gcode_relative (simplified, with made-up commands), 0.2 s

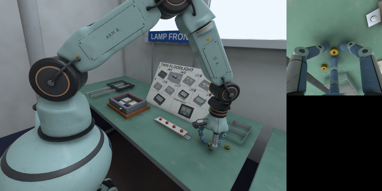R 435 -266 15, 1 0 -100, 81 59 0, 32, tips 0 -24 146, 21 12 146, -21 12 146. Base. Camera -64 -452 450, 55 73 -41, 80 -60 -1

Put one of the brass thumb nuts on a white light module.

G91 G1 X0.0 Y0.0 Z0.0 A0.0 B0.0 C0.0 S23.3
M100 (thumb) 0.0 2.1 0.0
M100 (index) -2.0 -1.2 -0.2
M100 (middle) 1.6 -1.1 0.0
